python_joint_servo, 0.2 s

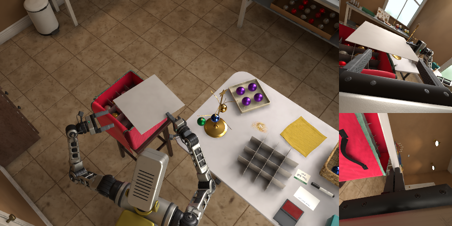R joints 57 4 -33 95 -123 52 -98, 542 109 1025, 47 88 -9, 4 8 100, 1. L joints 2 52 55 113 -65 77 -9, 373 392 1050, 75 -66 -7, -61 -73 31, 110. Torso joints 241. Base. Camera -215 -303 2569, 43 23 -87, 42 -91 -3
right.servo_j([0.988, 0.067, -0.578, 1.657, -2.150, 0.909, -1.719])
right.gripper.move(0.001)
left.servo_j([0.034, 0.912, 0.954, 1.971, -1.138, 1.350, -0.162])
left.gripper.move(0.110)
torso.move(0.241)
base.move(0.000, 0.000, 0.000)

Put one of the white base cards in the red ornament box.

right.servo_j([0.989, 0.064, -0.578, 1.654, -2.151, 0.905, -1.719])
right.gripper.move(0.000)
left.servo_j([0.034, 0.911, 0.956, 1.969, -1.136, 1.354, -0.164])
base.move(0.032, 0.001, 0.095)
